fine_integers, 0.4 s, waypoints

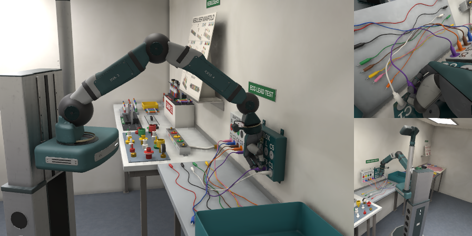R 682 116 128, 53 -44 -72, -33 68 -66, 0, tips 21 35 106, 18 57 108, 7 45 63. Base. Camera 653 -1091 575, -21 95 -22, 98 22 0
68219,11632,12777,-7167,24801,-8561,50,2123,3516,10583,1844,5656,10829,662,4476,6293,0,0,0

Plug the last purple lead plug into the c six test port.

66365,11510,14835,-7107,24777,-8544,670,2106,3001,10681,1734,6167,10840,659,4473,6303,-3,2,3
